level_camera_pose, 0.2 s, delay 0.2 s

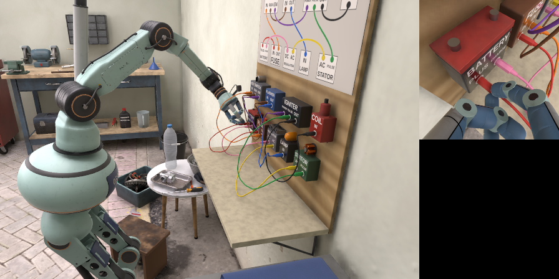R 153 412 1259, 59 62 -51, -79 34 -50, 17, tips 0 28 102, 8 7 146, -7 8 145. Base. Camera 547, 0 37 93, 100 -1 0
R538603565559562449421534450017t500500500i500500500m500500500 B500500500

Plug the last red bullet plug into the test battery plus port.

R539603565560562450421535449023t500499499i507503499m493503499
